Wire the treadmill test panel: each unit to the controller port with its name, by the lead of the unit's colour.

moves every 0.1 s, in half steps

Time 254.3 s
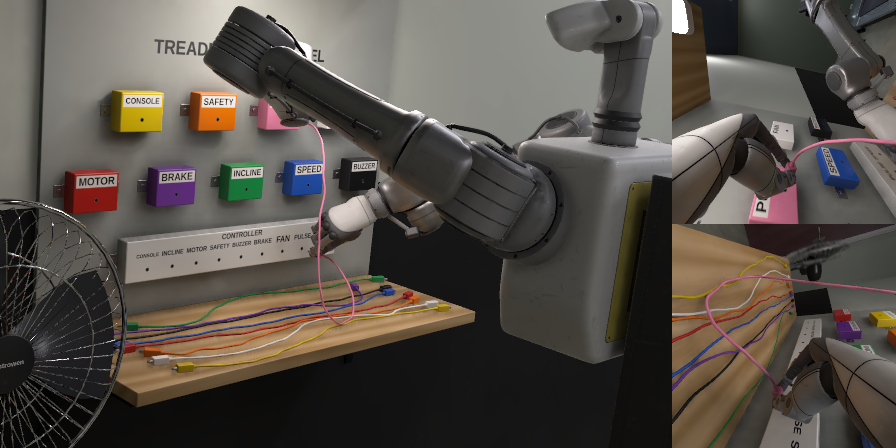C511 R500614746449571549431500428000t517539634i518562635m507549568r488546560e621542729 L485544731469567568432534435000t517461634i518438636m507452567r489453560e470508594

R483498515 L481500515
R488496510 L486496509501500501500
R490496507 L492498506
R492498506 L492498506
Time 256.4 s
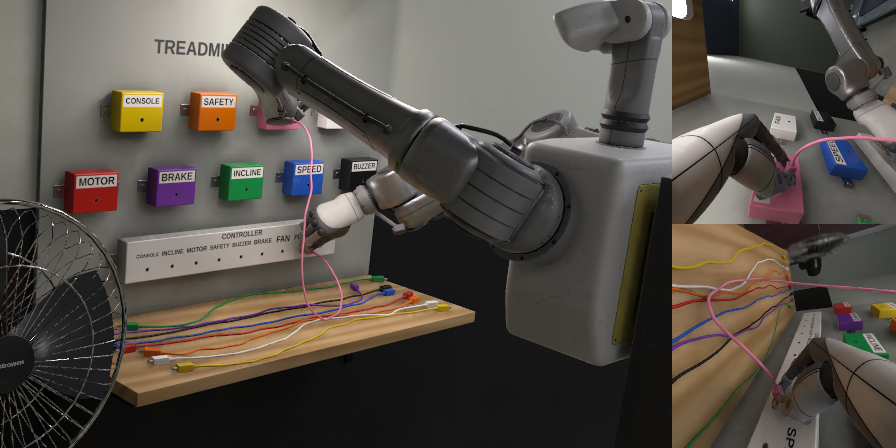C511 R494614751449571548431500428001t516538634i518561634m507549568r488546560e612544728 L479544736469566569431534436000t517462634i518439636m507452567r489453560e474509601

R499500501t500499500i501500500 L496502502t500501500i500499500
R503498497i501500500 L500500497
R508494491t500499499i500500499 L505496489t500501500i500500499
R510492490t500499500i500501500 L507494487t500502500i500500499
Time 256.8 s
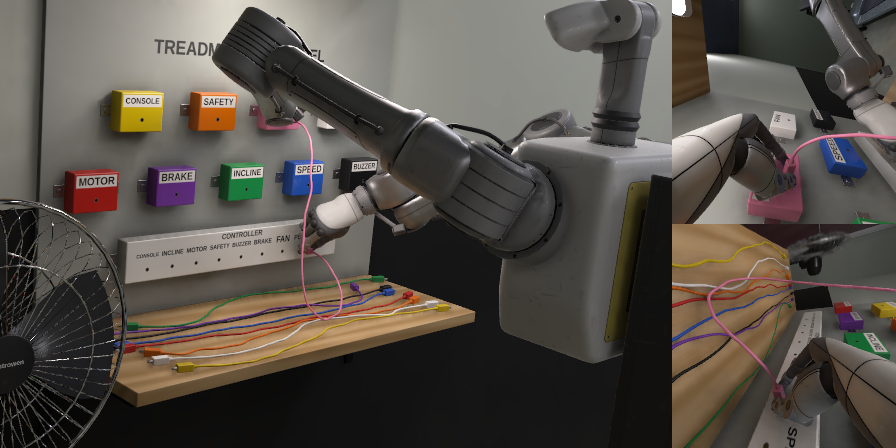C511 R494615751449571549431500428004t516536634i519564635m507549568r488546560e614542728 L479545736469566568432534436003t516463634i518435636m507452567r489453560e473508599

R511488488t500497500i500503500 L512486481t499505500i500497499
R512482484 L519474468i499495499m500501505r500502505
R515478481t500498500i500501499 L528468450
R521474478t500499500i499501500m500499505r500498504 L545470432i499498500m500501508r500501506
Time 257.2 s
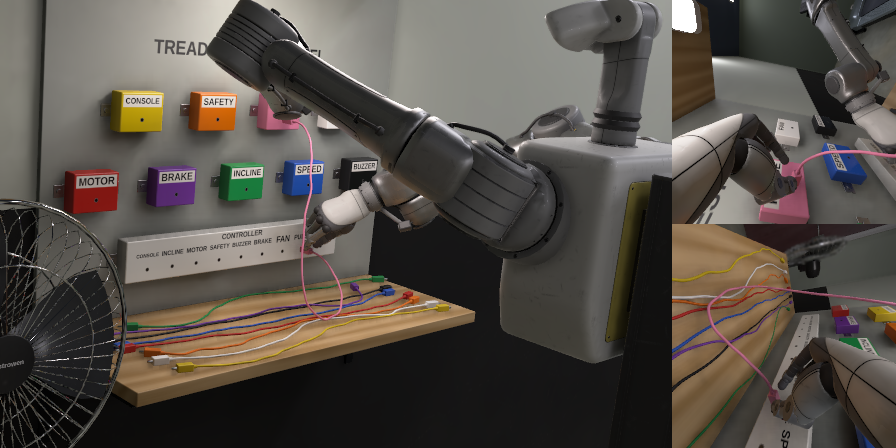C511 R497611749449571549431500428008t516533634i519566634m507548568r488546560e617540729 L484540729469566569431534436010t516468634i517430635m507453572r489455565e471506593

R527472471i498502500m500499506r500499506 L563476416r500501506
R534470464i498502501m500500506r500500507 L579488407497498500500m500499504r500501505
R543468458m500498505r501499506 L585500401494488500500i499501500m500500502e487490447
R550466453m500498505r501499505 L582508399492470500500m500500502e499478460
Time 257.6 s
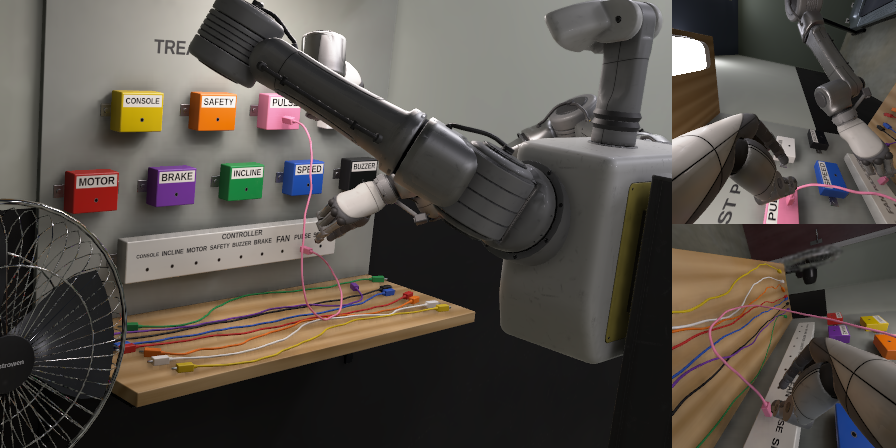C511 R504606742449571549431500428009t516533634i517569635m507547575r489545568e625534729 L497538712466567567434533433010t516468634i517430635m507453577r489456570e467504580

R554468449m500499504r500499503 L564516398489456500500m500500502r500500501e511464474
R554470449500502500500 L534522397487450499500m500500502e516456480
R554474449500506500500m500501502 L501530402486450500500m500500502
R554478446499510499500 L472534410486448500500
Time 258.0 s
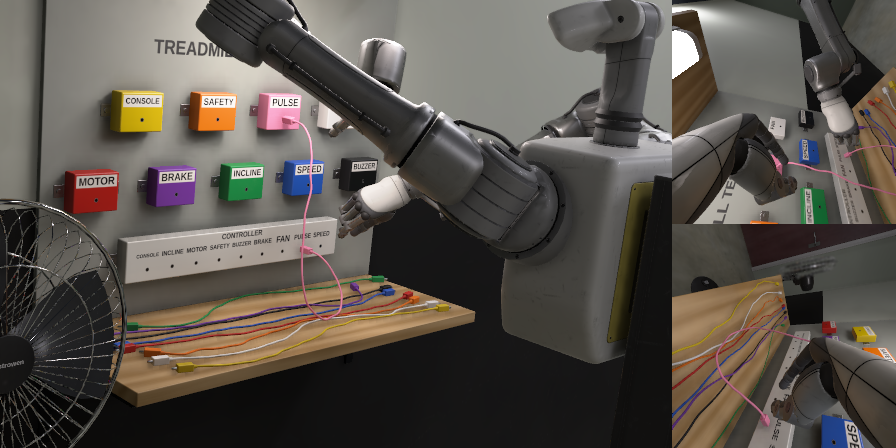C511 R517599730450571551428500430008t516533634i517568636m507546579r489544571e637528729 L504543688445571544463527411009t516468634i516431635m507453580r489456571e469497574

R555482448499514499500 L452536419486448500500
R561490453500514500500 L444536428486448500500
R565500460500514500500 L441536431486448500500e513480504
R570514470500514500500 L440534435486448500500e513480507
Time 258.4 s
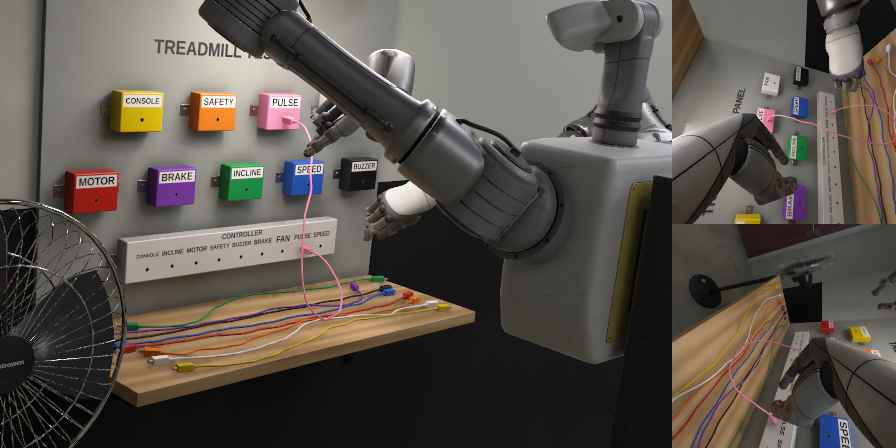C511 R528598722455571555422500437008t516533634i517568636m507546580r489544571e647526728 L493550674436574519494520402009t516468634i516431635m507453580r489456571e470493572

R569526483500516500500 L439534434484448502500e510486510
R565538495500516500500 L436534434484446502500e507494513
R558546505500516500500 L434536433486446500500e506498511
R551554513500516500500e531536496 L433538431486448500500e500502508
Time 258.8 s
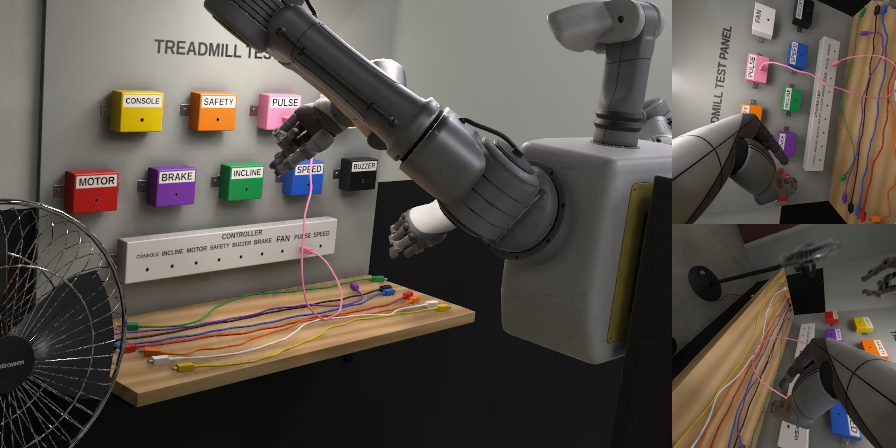C511 R542605721462571560415499447008t516533634i517568636m507546580r489544571e658532727 L480557659434575488530511405009t516468634i516431635m507453580r489456571e472491572

R546556521500516500500 L429544430486448500500e495510509
R539558529500516500500 L424552429487448502500e490520510
R528556537500516500500 L420566433487452502500e482532508
R511552546500516500500 L422582440490464502500e475546504
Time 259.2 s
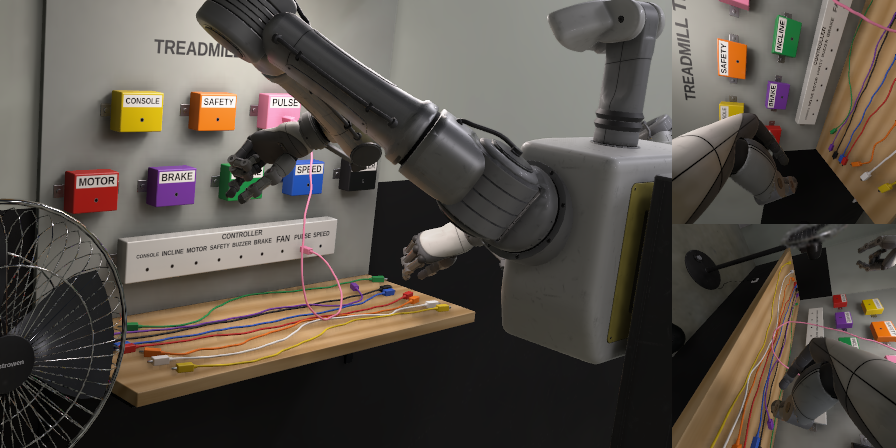C511 R551619729470571564409499458008t516533634i517568636m507546580r489544571e663540726 L463570642445572457564502423009t516468634i516431635m507453580r489456571e469495572

R492544555500514500500 L425596451493478502500e469558498
R472532559500514500500 L430610464497490500500e467568499
R459520558500514500500 L437614479e469572504
R451508555501512499500 L440618490e473576513
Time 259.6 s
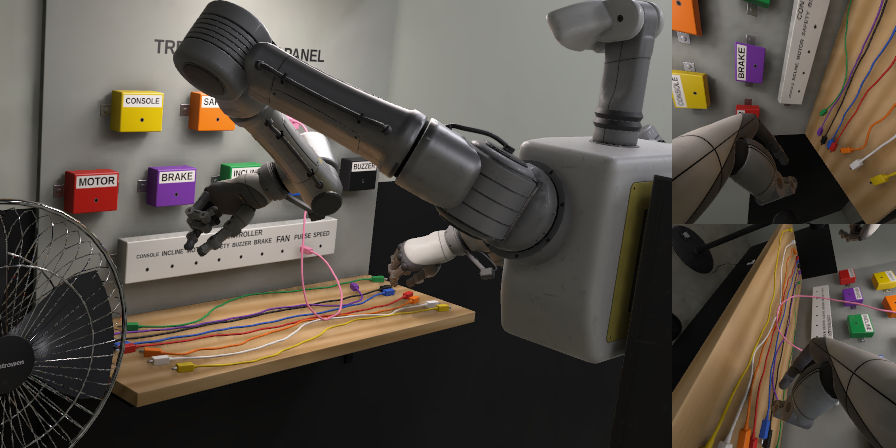C511 R545626742477571566405499468008t516533634i517568636m507546580r489544571e657546728 L449593636449571451569501428009t516468634i516431635m507453580r489456571e463508571

R448502552501508499500 L441614504e479578525
R448500550501504501500 L434608520e484576532
R452500548 L428596539e490574540
R456500544 L420582556e497568550
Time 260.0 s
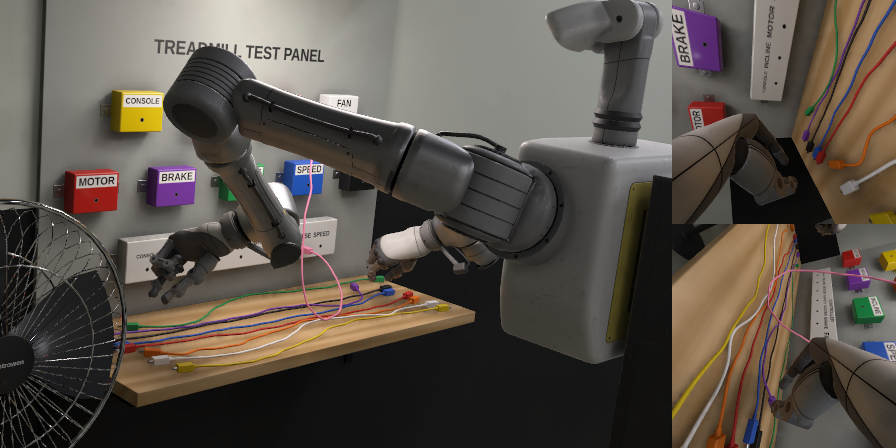C511 R534626753478571567404499471008t516533634i517568636m507546580r489544571e647548730 L434615642449570451569500428009t516468634i516431635m507453580r489456571e459523577

R461498538 L421564566e504562556
R466498534 L428546567e509554555
R471498528500500500500 L441532560e511544549
R477496522 L453520547
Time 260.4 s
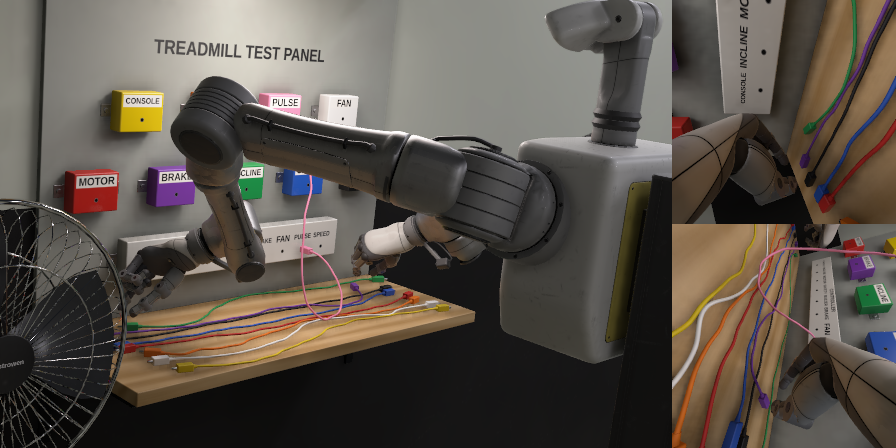C511 R528627760478571567404499470008t516533634i517568636m507546580r489544571e640549730 L421624654449570451569500428009t516468634i516431635m507453580r489456571e461533588

R485498513 L468512533
R492496506 L484504520
R497498500
L500498500
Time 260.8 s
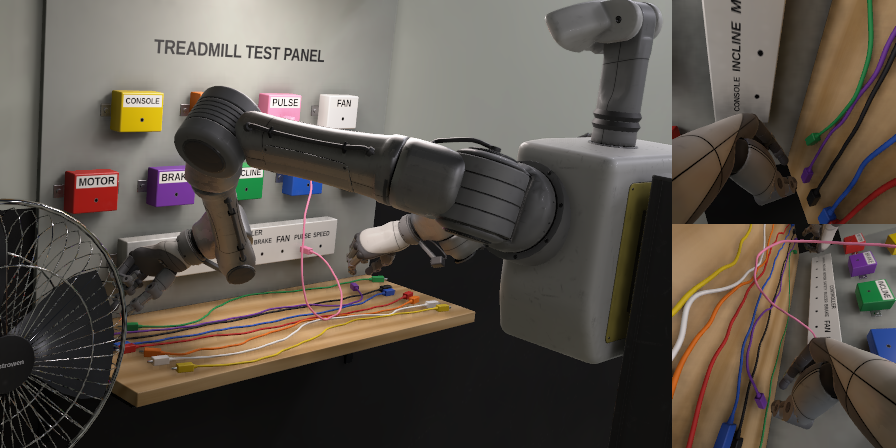C511 R525627762478571567404499470008t516533634i517568636m507546580r489544571e637549731 L417627658448571452569501428009t516468634i516431635m507453580r489456571e462537591

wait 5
L501498499
hold
hold
R496506510 L491508492
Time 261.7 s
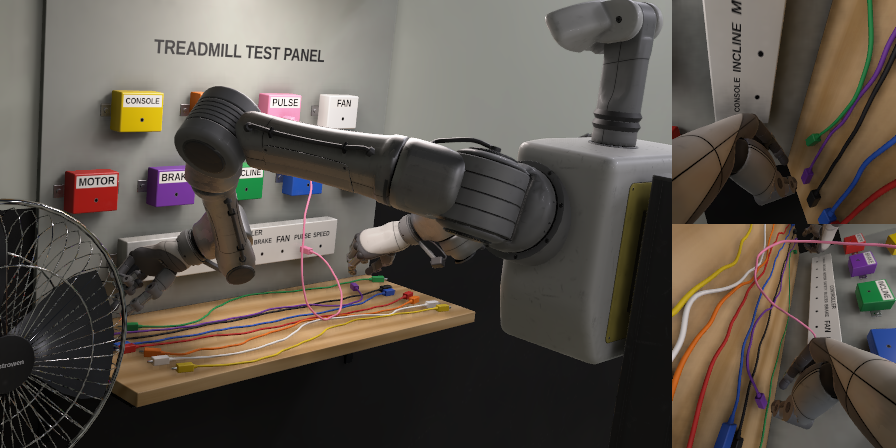C511 R525627762478571567404499470008t516533634i517568636m507546580r489544571e637550730 L416627659448571452569501427009t516468634i516431635m507453580r489456571e462537591

R492516520 L480518486
R489524523500502500500 L477526484
R491528521 L480528484
R492526514 L487528488500502500500
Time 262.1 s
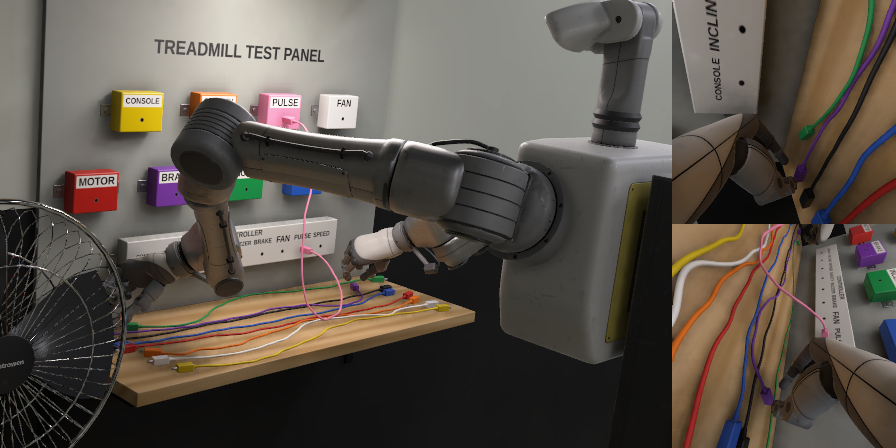C511 R523633767479571567404499471008t516533634i517568636m507546580r489544571e634555730 L412633656448571452569501427009t516468634i516431635m507453580r489456571e461541590

R499526507t500501500i500498500 L491524492t500499500
R500520503t500504500i500495500 L497520494t501496500i501504500
R501514501i500495500 L500516494
R500506500t501504500i501494500 Lt500496500i500504500
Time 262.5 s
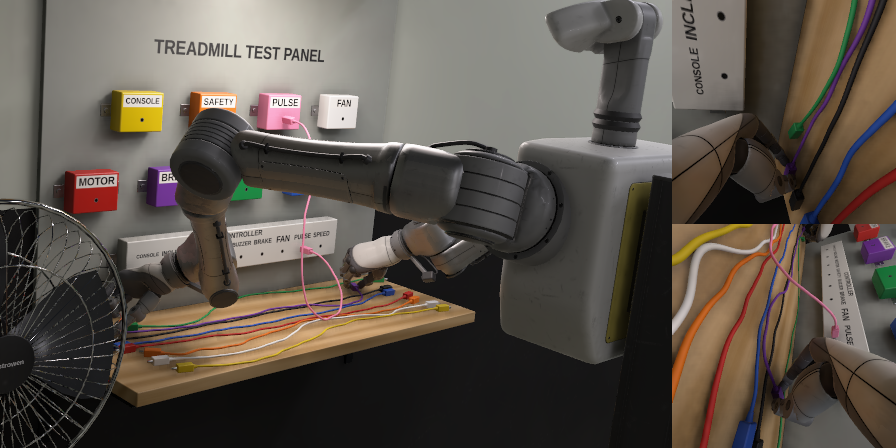C511 R523637769479571567404499471003t516536634i517564636m507546580r489544571e634560730 L411637655448571452568501427004t516464634i517434635m507453580r489456571e461545590

Rt501503500i501494500 Lt501496500i500504500
Rt500504499i501494498 L501498499i500504500
R501498499t502515494i503484493m500501498r500500498 Lt500499500i500501500
R500494497t502521492i504480491m500500496r500500497 L501494499t501489496i502511496m500500498r500500498
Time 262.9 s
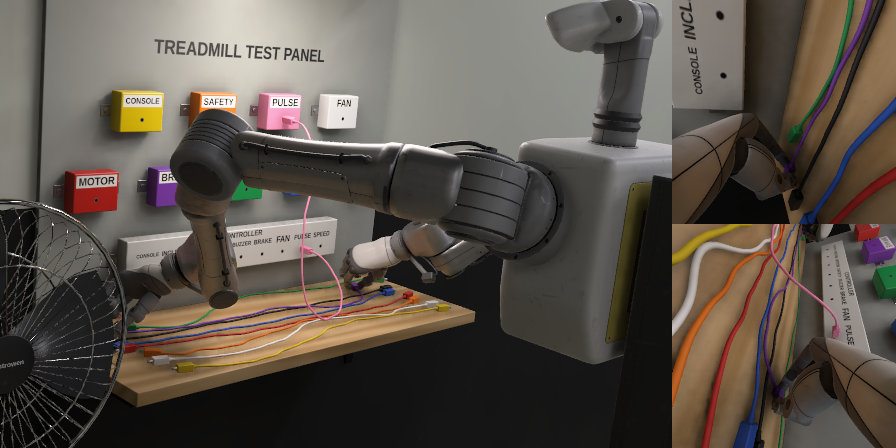C511 R522637769479571567404499471001t516537634i518561635m507547579r489544570e634560730 L411637655448571452568501427002t516463634i517436636m507453580r489456571e461545590

R501486493t501513496i502489496r500500497e490500502 L506488497t502478491i504521491m500500496r500500497e503492508
R504476487t501512497m500500497r500500497e494480503 L513478495t503472487i505527487r500500497
R508468480t501512497m500500497r500500497 L520468494t503473488m500500497r500500497
R511462474t501513496i501487495m500500497r500501497 L527460489t503474489m500500497r500500497
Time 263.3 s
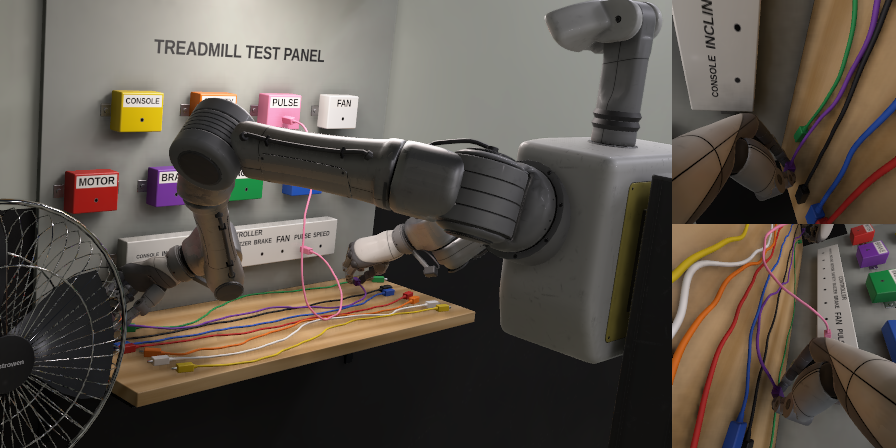C511 R523632766479571567404499471001t516537634i518561635m507547574r489544566e634556730 L414632654448571452568501427000t517460633i518437635m507453576r489456567e461541589

R510462469t501512496i501488496m500500497r500501497 L528460488t502474489i504527487m500500497r500500497
R506474479t501512496m500500497r500501497 L520474491t502474489m500500497r500500497
R503490491t502512496m500500497r500501497 Lt503473488m500500497r500499497
Lt503473489m500500497r500499497
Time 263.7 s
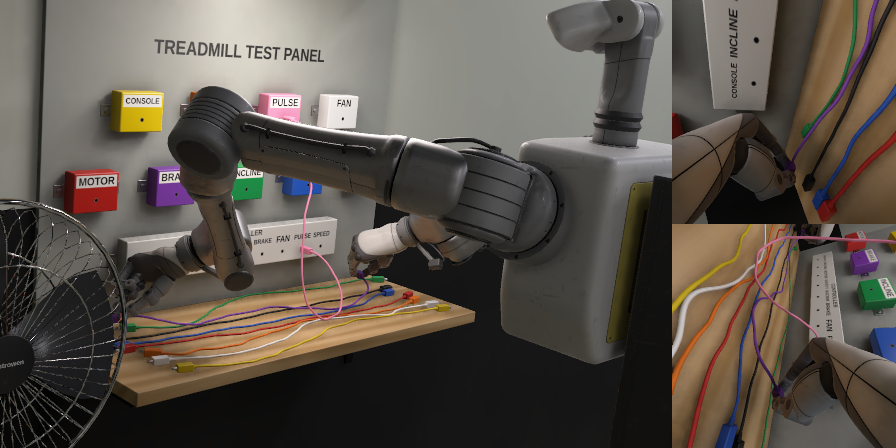C511 R524628762479571567404499471001t516537634i517562636m507547570r489546562e636551730 L417628653448571452568501427000t517460633i518437635m507453572r489455563e460537587

Rt501512496m500501497r500501498 Lt503474489m500500497
L501498499t503474489m500499497r500499498
R503494494 L503494497t503474489
R509484481500498500500 L511482494501508501500t503474489r499499499
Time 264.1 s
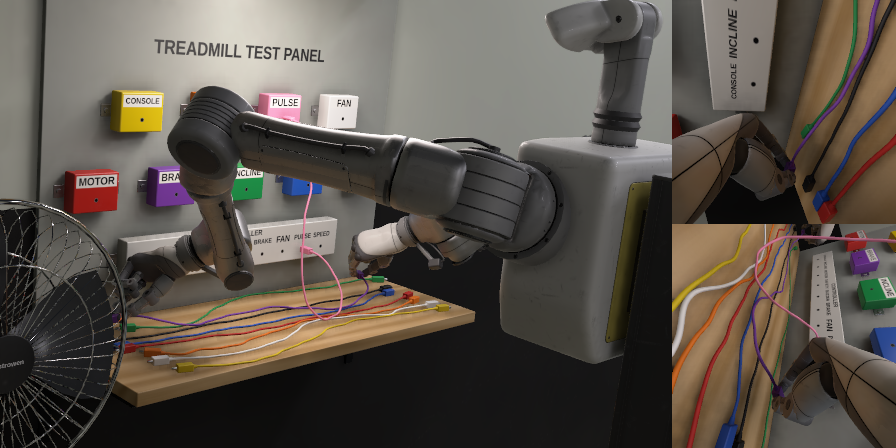C511 R524628762479571567404499471001t516537634i517562636m507548568r489546560e636551730 L417628653448571453568501426000t517460633i518437635m507452568r489454561e460537587

R517472464500494500500 L521466490503518500500t503474489m500499499
R528456444500490500500 L532450486504530498500t503474489e490460452
R538444431500488500500 L538442483506538500500t503474489e490452435
R542436421500486500500t502513496i503486495m500501500 L542438485506542500500t503474489e486470415
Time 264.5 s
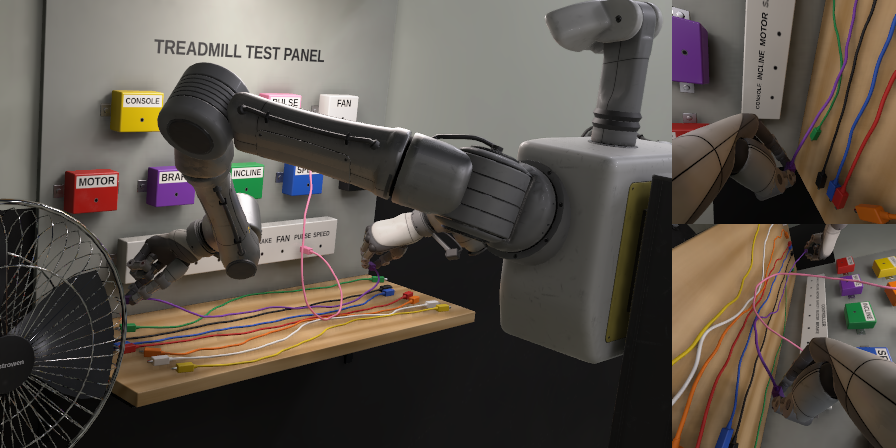C511 R529620752475571566406499465001t516537634i517562636m507548568r489546560e643543730 L422619652439572466552503415000t517460633i518437635m507451568r488454560e458528576

R541434415500486500500t502516494i503484493 L541438486507544498500t504474489e487482406
R529436409501484499500t502519493i503481492 L541440492507546498500t504474489
R514442403500482497500t503522491i503478490 L540442496507548498500t504474489
R494450401499482499500t503524490i504476489 L540444502507548498500t504474489
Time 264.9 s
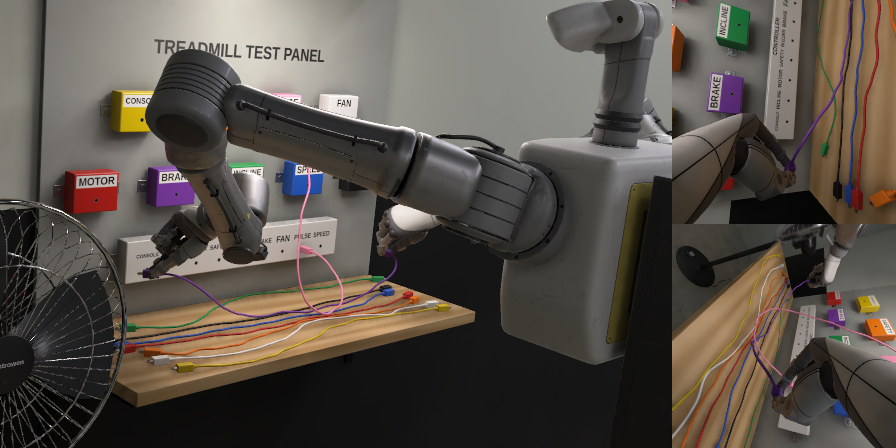C511 R535606731466570563412499453000t517539633i522561636m507549568r489546560e651532728 L432605652432573494517508402000t517460633i518437635m507451567r488454560e456524557

R473456400499482499500t503526489i503473487e462464500 L538448506507548498500t504474489
R451468404499482499500t503523491i500475488e434470503 L537450510504548498500t504474489
R432478411500482500500t503515495i501483493m500500499e414482504 L536452515504546498500t504474489
R420490422500482500500t502510497i501488496e400494501 L537454522507546498500t504474489
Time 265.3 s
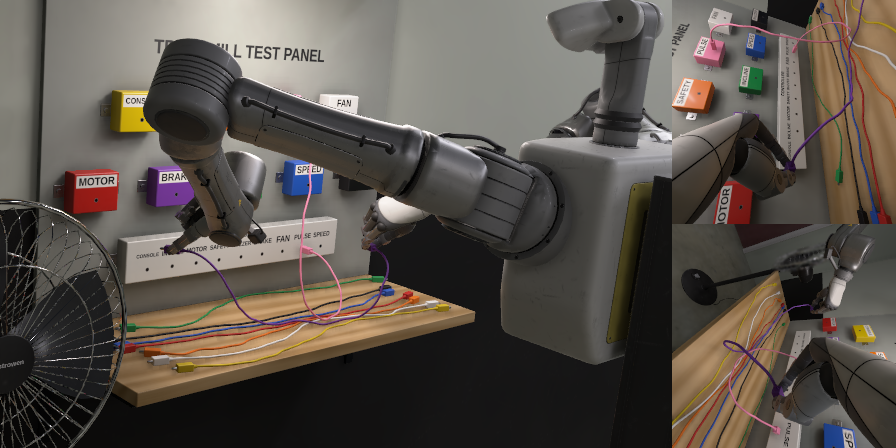C511 R524600711459571558418500442001t517538634i518561635m507549568r489546560e640526729 L440595656434573519484511402000t517460633i518437635m507451567r488454560e458520545

R412496436500482500500 L538456527508548497500t504474489
R404508462500482500500t503513496i502487495 L538456530507548498500
R401520489500484500500t503516494i503484493 L535456536507548498500
R406530521499484501500t503519493i503481492 L532456544507548498500
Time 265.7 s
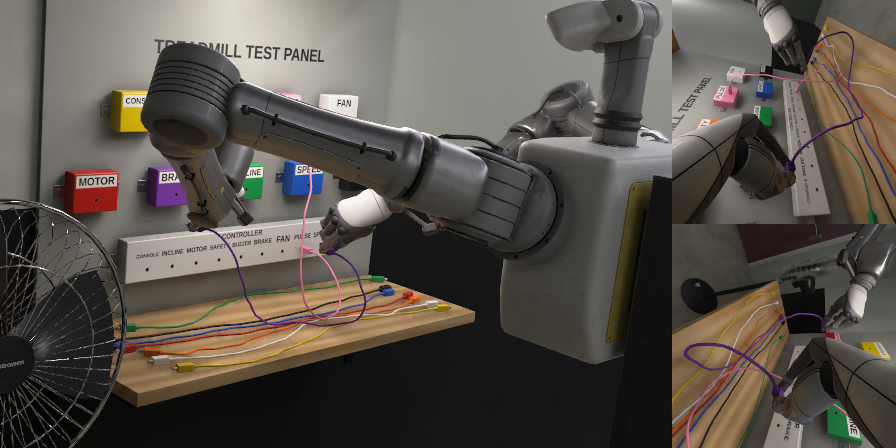C511 R502603705453571552426501433001t517538634i517561635m507549567r489546560e619528728 L448586664446572544452516414000t517460633i518437635m507451567r488454560e458521539

R416536548499486501500t504522492i504478491 L524458550507546498500
R432538560499490501500t504524490i505476489 L512462558504540498500
R445534558499494501500t503527489i506472487 L496468560504532498500
R459526549t503527488 L483478553504520498500
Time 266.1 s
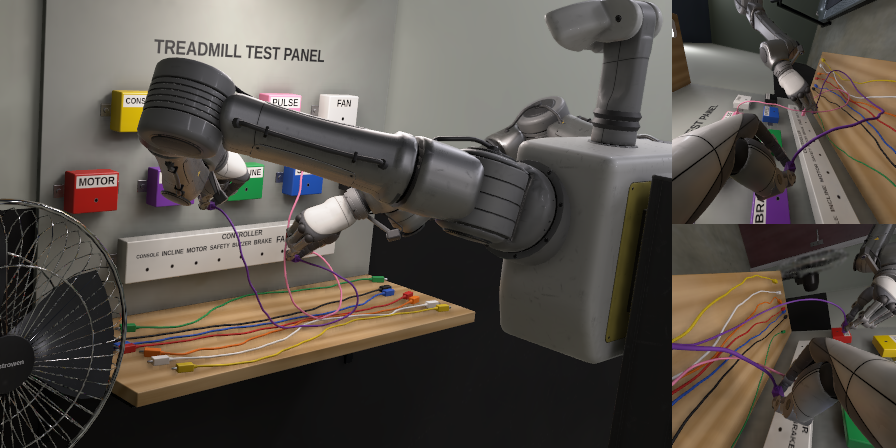C511 R489610715450572549430500428001t517538633i517561635m507549567r489546560e608536726 L449579675459571557433519428000t517460633i518437635m507451567r488454560e457525545

R470520538501500501500t503527488 L476490540
R482510522t503528488i506472486 L482494525
R496502510t502521492i504477490 L492494512
R503498503t501513496i503485495r500501499
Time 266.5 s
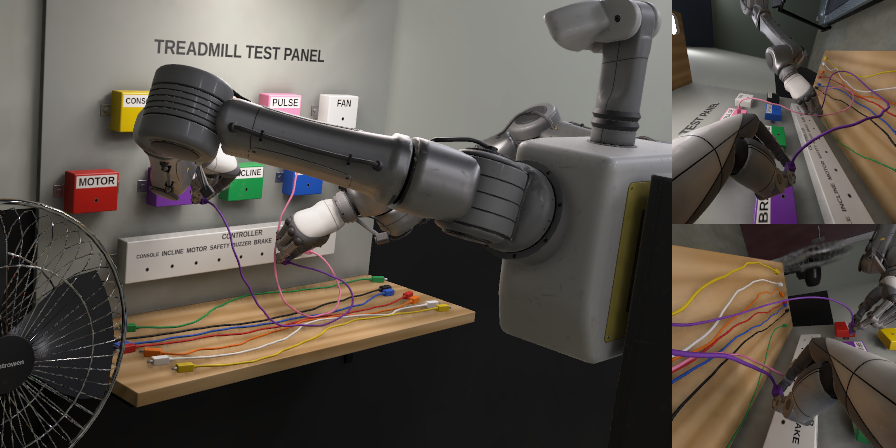C511 R484613720449571549431500428001t517538633i519561636m507549567r489546560e605540726 L445578681461570559431520431000t517460633i518437635m507451567r488454560e456527551

Rt501512496i502486495r500501500
Rt501513497
Rt501513496
Rt501514496
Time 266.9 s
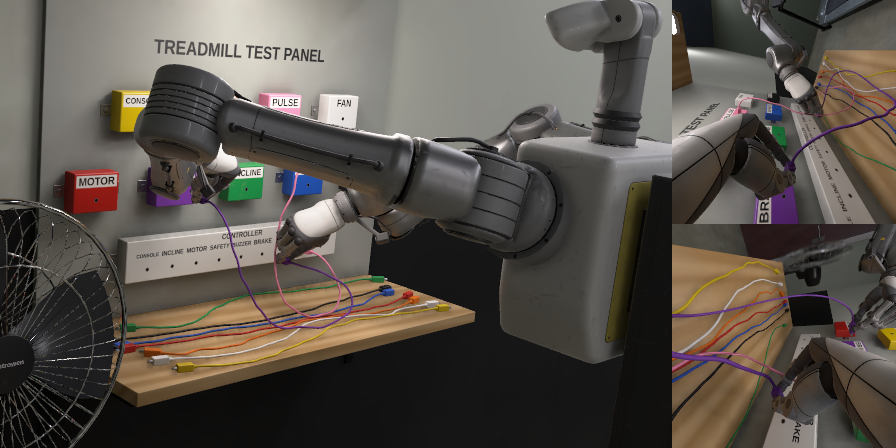C511 R484613720449571549430500428002t516537634i519561636m507549567r489547560e605540726 L445578681461570559431520431000t517460633i518437635m507451567r488454560e456527551

Rt501514496
Rt501514496 L506498500
Rt501514496
Rt501514496i501485495 L506498500
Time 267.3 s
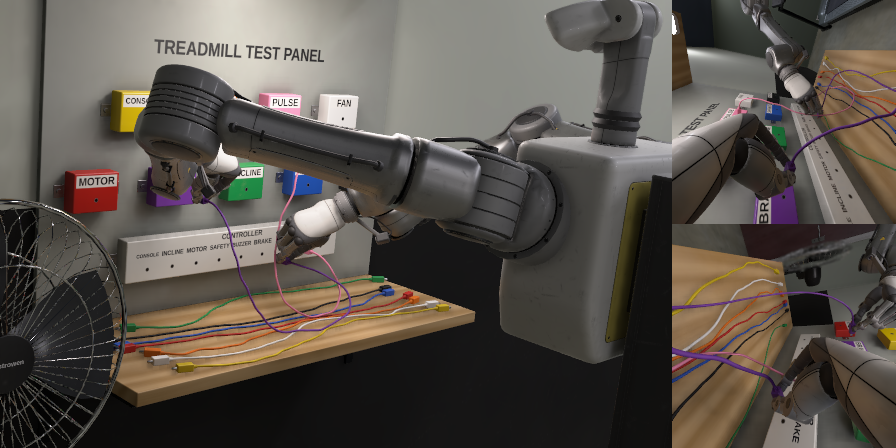C511 R484613720449571549430500428002t516537634i518561636m507549567r489547560e605540726 L445578681461570559431520431000t517460633i518437635m507451567r488454560e456527551

Rt501514496
R503498500t502514496
Rt502515495
Rt502515495i503485494
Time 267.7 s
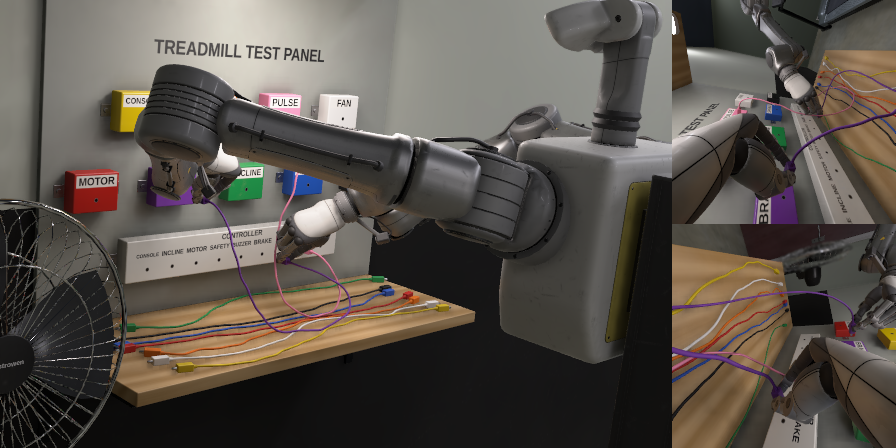C511 R484613720449571549430500428002t516537635i517561636m507549567r489547560e605540726 L445578681461570559431520431000t517460633i518437635m507451567r488454560e456527551

R500498503t502515495 L497498503
R493500513500498500500t501515495 L488500510500502500500
R485504522t502515495 L481502518501502501500
R481504529500498500500t502515495 L474504522501502501500e495530528
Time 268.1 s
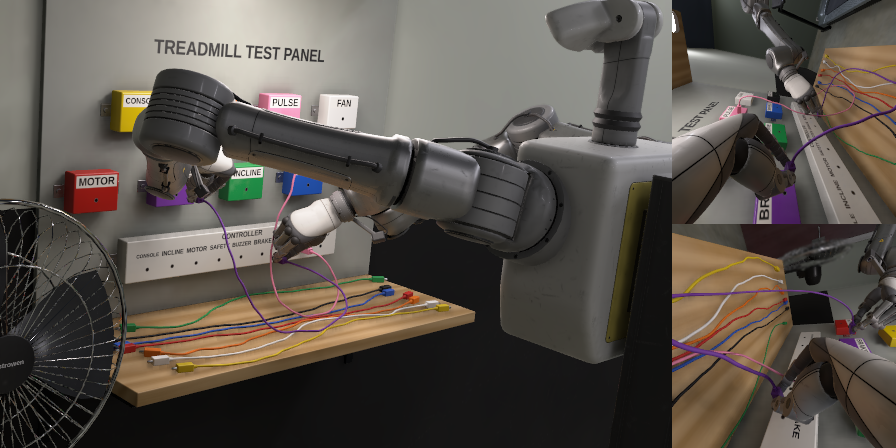C511 R481614724449571548431500427002t516537634i518561636m507549567r489547560e604541725 L442579684461570560430520432000t517460633i518437635m507451567r488454560e455528553

R481502526500498500500t502515495 L475504521
R482500522500498500500t502515495 L479500519
R488498516t502515495 L486498515
R492498512t502515496 L490498510
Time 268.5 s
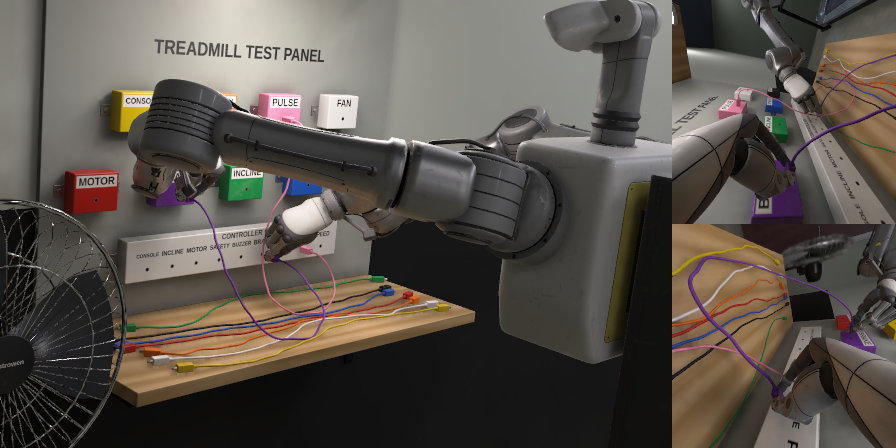C511 R477614728449571548432500427002t516537634i518561636m507549567r489547560e600542724 L437579688462570560430520432000t517460633i518437635m507451567r488454560e455532558

R493498510t502515496 L493498510
R492498509t502515495 L495498509
R495498509t502515495 L490498510t506474489i504527487
R496498507t502515495 L488500513
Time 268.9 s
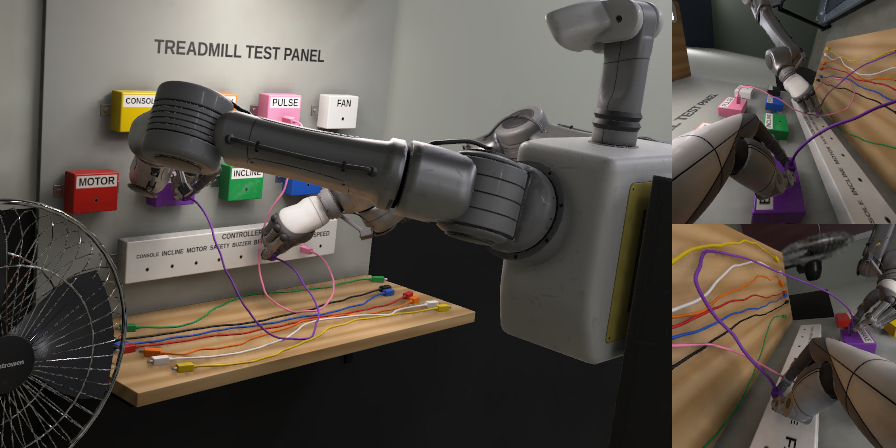C511 R476614730449571548432500427002t516537634i518561636m507549567r489547560e598542723 L436579689462570560429520432000t517460633i518438635m507451567r488454560e455533560

R493502510t502518494i502482493m500500501 L484504520t506474489
R488504513t502521493i503479492 L481506523t507474489
R485506516t503524491i504477490 L482506519t507474489
R481508520t503527490i502474488 L484506517t503473489
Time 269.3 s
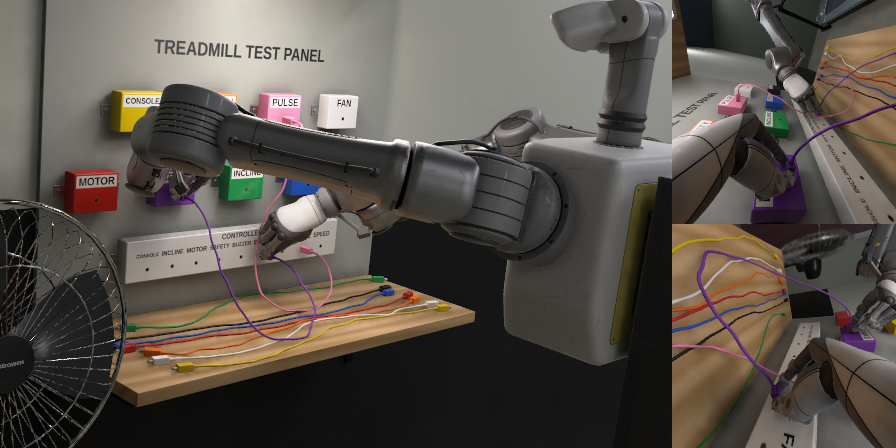C511 R475614731448571548432500427001t516537634i520560636m507549568r489547560e596543722 L434579691462570561429520432000t517460633i517438635m507451567r488454560e455534563

R482510519t503529488i501472486 L484506517t503473489
R486508517t504531487i505470485 Lt503473489
R486508517t504531487 Lt503473489
Rt503531487 Lt503473488
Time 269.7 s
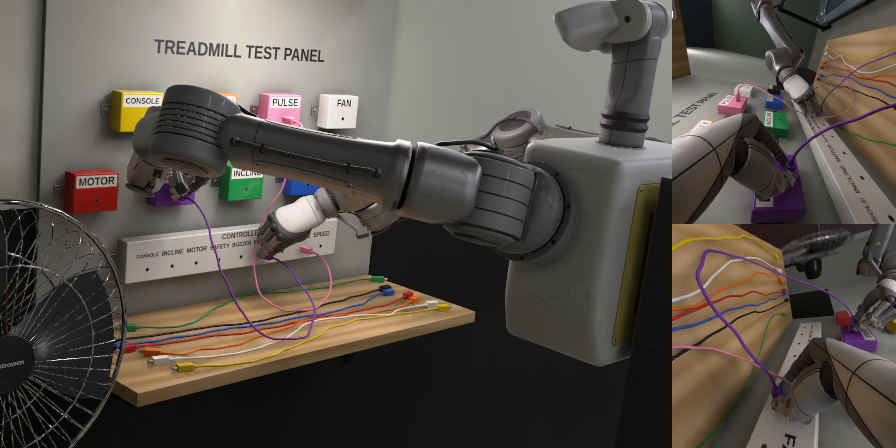C511 R474614731449571547432500426001t516537634i517560636m507549568r489547560e594544721 L434579691462570561429520432000t517461634i517438635m507451567r488454560e455535564

Rt504531487 Lt503473488
R491506516t503528488i505473487r500499501 L486504515t501484495i502515495
R496504510t501515494i502487494m500498503r500498504 L495502509t500498500i500501500
R502500504t499498499i499506499m499498509r500499507 L500500503t500501500i500499500
R504498501t498491500i498513500m499499510r501497508 L504498498
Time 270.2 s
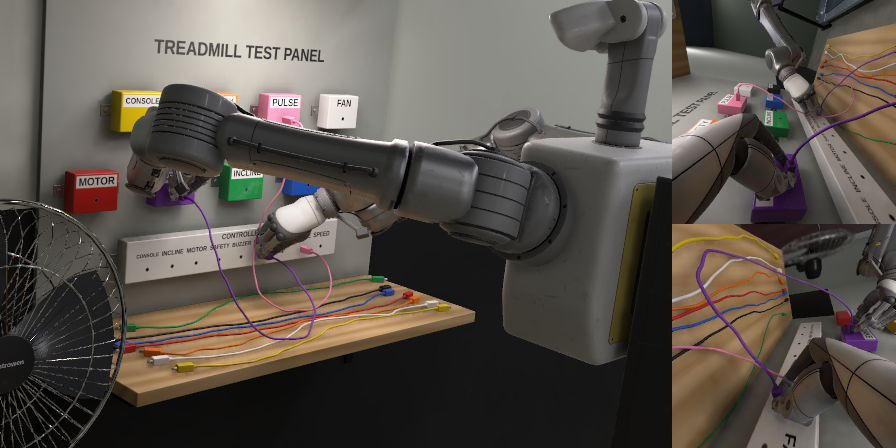C511 R474614731449571548432500427001t516537633i517562635m507547572r489545564e595543722 L434580691462570560430520432002t516462634i517436635m507451567r488454560e455534563

R507496496t498489501i499514500r500498507 L510494493i500500499
R510492493t498488501r500499504 L511490491t500501500i500500499
R515484490t499491501i500503500m500500502r500500502 L512486487t500504500i500496500
R524474481t500497500 L515478481t499506500i499494500m500501505r500502505
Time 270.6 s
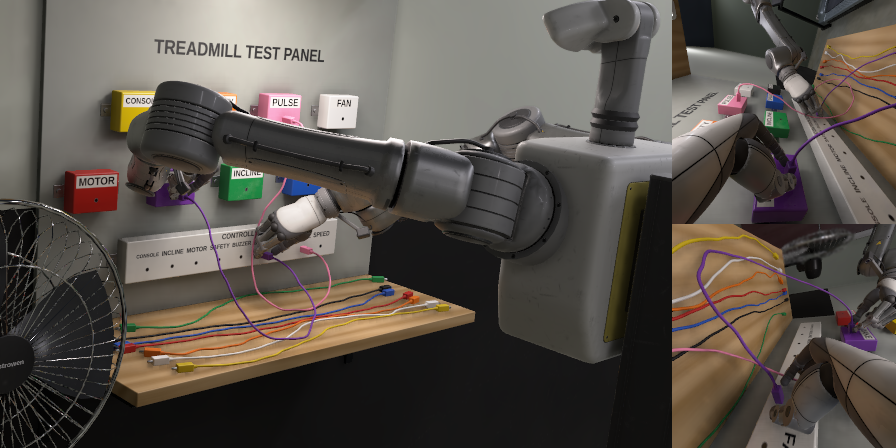C511 R475614731449571548432500427019t515526634i516575635m507547579r489544571e598542723 L434579691461570560430520432004t516464634i517435634m507451567r488454560e455532561

R535464469t501502500i500499500 L522474474i499494501m500501504r501501506
R551454458 L532472464i499498501m500501508r501501506
R568452443 L543474452m500500503r500501506
R582452431t500501500 L556480440i500501500m500500502
